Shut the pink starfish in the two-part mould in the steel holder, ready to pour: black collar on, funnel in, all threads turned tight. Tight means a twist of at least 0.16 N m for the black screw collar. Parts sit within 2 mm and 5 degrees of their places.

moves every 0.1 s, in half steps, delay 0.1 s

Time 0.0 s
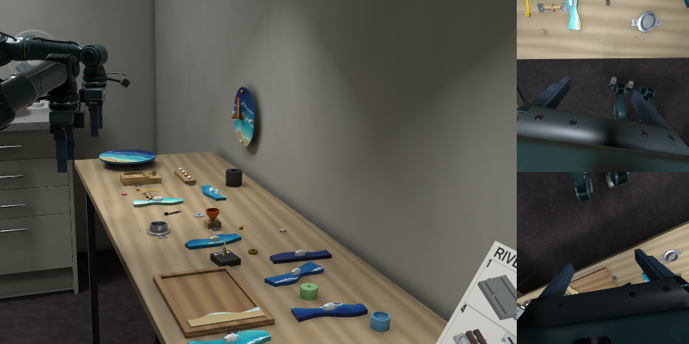C514 R395596629499600500487500599110e380551556 L387598741500600500512500401110e313542753

hold
B502499503
B508498512
B516496523
B524495535
B531493546
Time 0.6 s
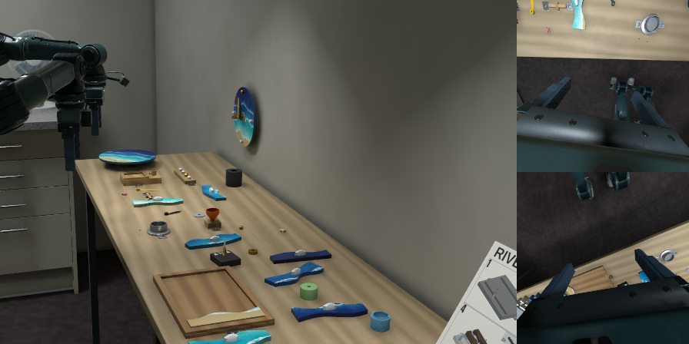C514 R401596635500600500481500598110e391551562 L386598746500600500518500402110e312542754

B538492555
B543491562
B547491568
B551491574
B553491576
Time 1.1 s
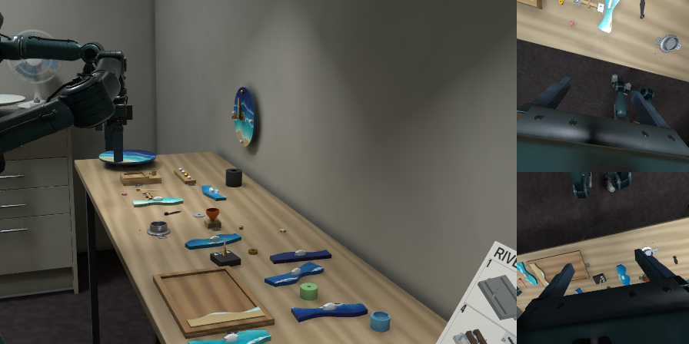C514 R420596661500600499458500591110e429551588 L380598765500600500541500409110e305542755

B553490577
B552490577
B551491575
B548491570
B544492564
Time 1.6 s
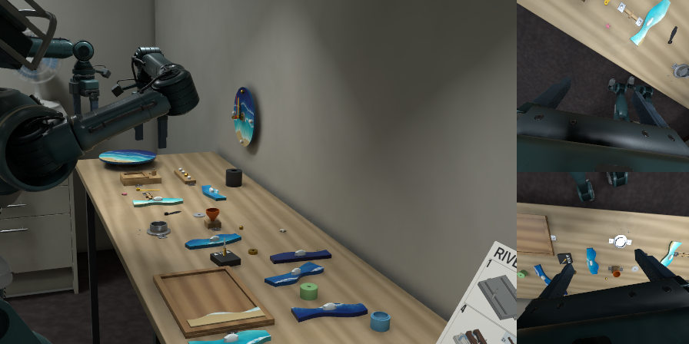C514 R435596697500600499434500575110e464551629 L366598786500600500565500424110e298542754

B539492557
B532493548
B525494538
B518496527
B511498515
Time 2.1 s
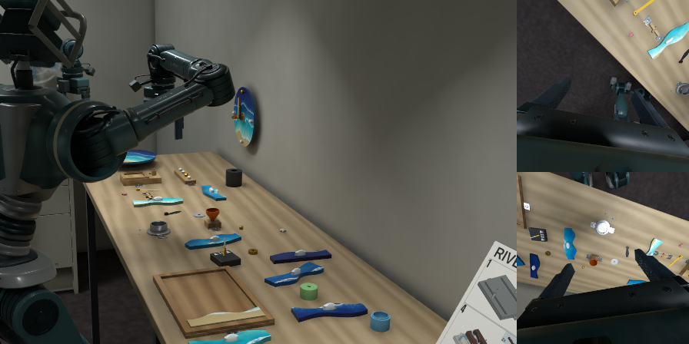C514 R438596720500600499422500563110e478551657 L356598795500600500577500436110e293542753

hold
hold
hold
hold
hold
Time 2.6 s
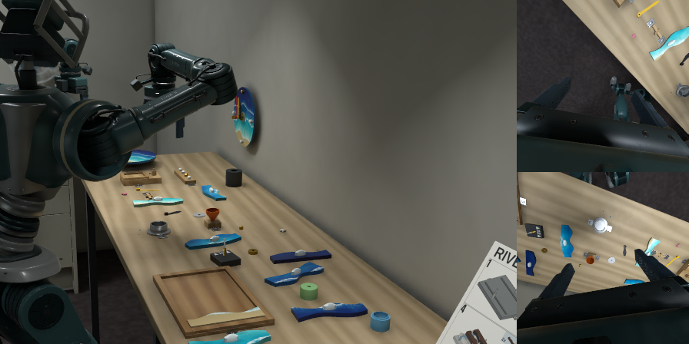C514 R438596721500600499422500562110e479551658 L355598796500600500578500437110e293542753

hold
hold
R510504488500504500460
R524510473500510497460
R544516451500518497460
R560522435501524496462
